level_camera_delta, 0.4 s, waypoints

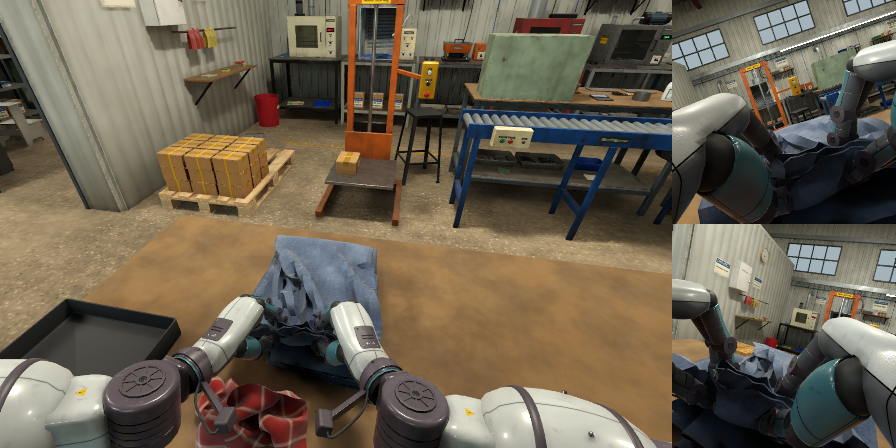R -24 512 399, -43 75 51, 0 -56 83, 6, tips 31 39 155, 31 68 156, 7 64 155. L -114 512 404, 39 78 48, -15 57 -81, 6, tips 16 -45 153, 29 -71 156, 3 -71 156. Base. Head 11 33. Camera 606, 0 55 84, 100 0 0

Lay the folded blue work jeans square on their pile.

R500501500500500500530t491487499i499521499m499525500 L498500498499500500531t506518500i500482499m502483498 B500500500
